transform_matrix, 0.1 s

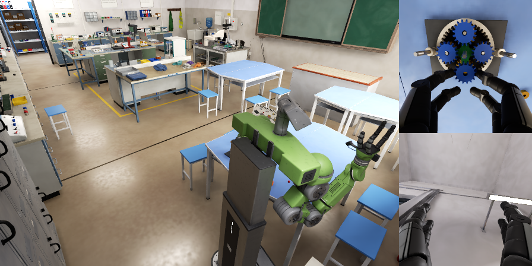R 325 -238 763, -9 -8 99, -99 -8 -9, 126, tips 18 -74 147, 18 74 147, -18 74 147, -18 -74 147. L 328 703 80, 0 -1 -100, -28 96 -1, 37, tips 18 26 147, 18 -28 146, -18 -17 144, -18 17 144. Base. Camera -676 -690 1233, 33 79 -51, 92 -39 0
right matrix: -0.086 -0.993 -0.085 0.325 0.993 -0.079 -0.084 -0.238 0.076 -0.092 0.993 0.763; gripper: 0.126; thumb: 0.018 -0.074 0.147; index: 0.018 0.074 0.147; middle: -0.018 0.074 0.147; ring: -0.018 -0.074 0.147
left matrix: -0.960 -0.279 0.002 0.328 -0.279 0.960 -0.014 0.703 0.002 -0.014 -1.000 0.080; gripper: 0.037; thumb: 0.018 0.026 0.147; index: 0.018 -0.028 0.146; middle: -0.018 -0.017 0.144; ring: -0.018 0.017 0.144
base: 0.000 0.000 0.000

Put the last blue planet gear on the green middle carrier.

right matrix: -0.086 -0.993 -0.085 0.325 0.993 -0.079 -0.085 -0.238 0.077 -0.092 0.993 0.763
left matrix: -0.963 -0.271 0.004 0.328 -0.271 0.963 -0.007 0.701 -0.002 -0.008 -1.000 0.076; gripper: 0.022; thumb: 0.018 0.018 0.145; index: 0.018 -0.016 0.144; ring: -0.018 0.016 0.144
